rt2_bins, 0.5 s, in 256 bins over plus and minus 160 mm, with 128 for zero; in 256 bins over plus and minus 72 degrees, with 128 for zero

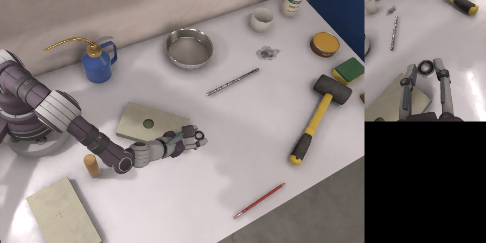R 404 71 97, 53 67 -51, 78 -62 0, 29. Camera 388 -276 790, -4 47 -88, 95 28 11

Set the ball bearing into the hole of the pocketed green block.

0 73 135 132 129 128 165 209
